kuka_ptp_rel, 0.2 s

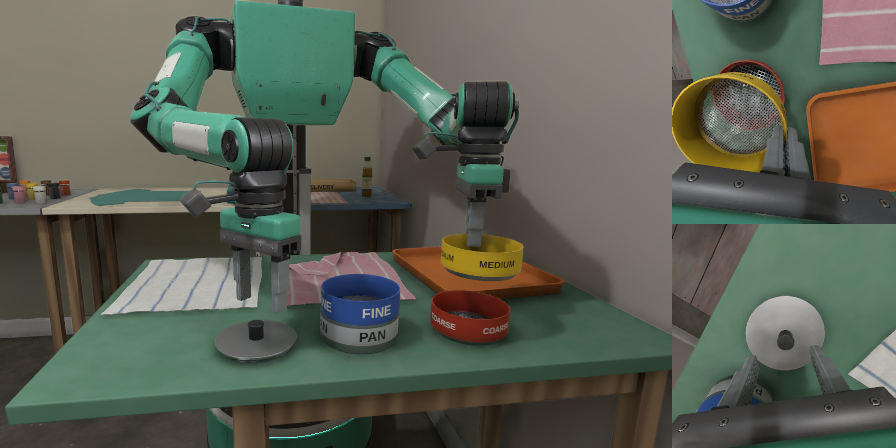R joints 58 12 -52 45 -133 87 -103, 758 -187 72, 0 0 -100, -80 -60 1, 60. L joints 58 13 -48 55 45 -95 -84, 750 159 133, 1 0 -100, -92 39 0, 3. Torso joints 760. Base. Camera 1328 -256 297, -93 29 -21, 30 96 1

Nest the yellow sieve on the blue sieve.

R: PTP_REL {A1 -0.24, A2 -0.40, A3 -0.31, A4 -1.95, A5 0.04, A6 -1.62, A7 -0.93}
L: PTP_REL {A1 0.29, A2 -3.61, A3 -0.81, A4 0.39, A5 -1.02, A6 -1.04, A7 3.65}
L: GRIP(0.0)
